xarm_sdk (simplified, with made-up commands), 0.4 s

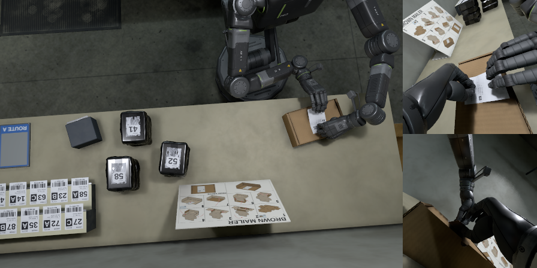R 504 -4 110, 91 -11 -41, 42 16 89, 25, tips 17 24 124, 21 64 125, 4 64 126, -13 64 122, -28 66 109. L 575 -12 88, -20 -6 -98, -24 97 -1, 0, tips 14 -42 124, 21 -52 126, 4 -51 123, -12 -49 120, -28 -53 110. Base. Camera 635 -585 1339, -15 4 -99, 31 95 0
right.set_servo_cartesian([504.4, -3.7, 110.5, 114.6, 11.1, 87.9])
right.set_gripper_position(223)
right.move_thumb(16.6, 23.6, 123.7)
right.move_index(21.2, 63.7, 125.0)
right.move_middle(3.8, 63.8, 125.5)
right.move_ring(-12.5, 64.3, 121.5)
right.move_little(-27.5, 66.2, 109.3)
left.set_servo_cartesian([575.5, -11.6, 88.3, -179.5, -11.9, -166.3])
left.set_gripper_position(0)
left.move_thumb(14.3, -42.0, 123.8)
left.move_index(20.9, -51.6, 126.0)
left.move_middle(4.1, -50.6, 123.3)
left.move_ring(-11.7, -48.7, 120.1)
left.move_little(-27.7, -53.0, 109.7)
base.move(0.0, 0.0, 0.0)

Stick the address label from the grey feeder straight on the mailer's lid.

right.set_servo_cartesian([503.2, -3.9, 111.0, 114.8, 11.2, 87.9])
right.set_gripper_position(202)
right.move_thumb(13.0, 26.7, 124.0)
right.move_index(21.0, 64.0, 124.9)
right.move_ring(-12.8, 65.4, 121.7)
right.move_little(-28.2, 66.7, 109.2)
left.set_servo_cartesian([575.2, -9.4, 82.7, -179.9, -12.4, -166.0])
left.move_thumb(15.2, -46.0, 122.5)
left.move_index(20.7, -48.9, 125.0)
left.move_middle(3.9, -52.0, 124.5)
left.move_ring(-12.1, -51.3, 121.7)
left.move_little(-27.6, -53.0, 109.7)
base.move(-0.1, 0.0, 0.0)
